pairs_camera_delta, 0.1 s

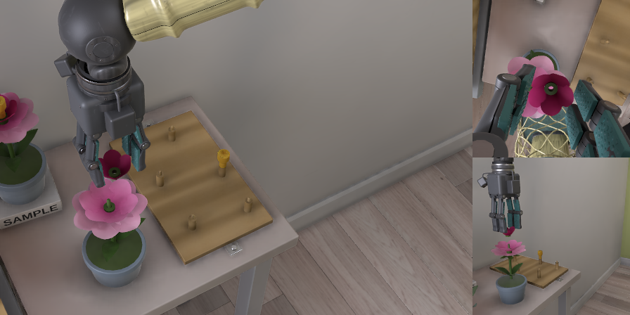R -166 1 928, -7 63 77, 85 -36 38, 47. Camera 951, 7 -63 -77

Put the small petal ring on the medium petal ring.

position x=+0 y=+1 z=-2 rotation rx=-0.1 ry=-0.1 rz=+0.0 grip=-3
